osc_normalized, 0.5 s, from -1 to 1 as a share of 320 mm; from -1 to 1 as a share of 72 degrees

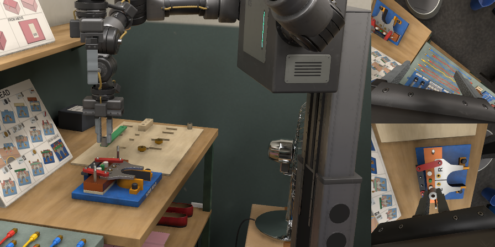R 539 -97 155, -1 0 -100, -97 24 1, 18. L 572 272 422, 0 0 -100, 0 100 0, 110. Base. Camera 580 1498 665, -17 -95 -28, -99 16 3

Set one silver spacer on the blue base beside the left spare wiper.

[0.069, 0.206, -0.073, 0.000, 0.000, 0.000, 0.99, 0.000, 0.001, 0.000, 0.000, 0.000, 0.000, -1.00, 0.000, 0.000, 0.000]
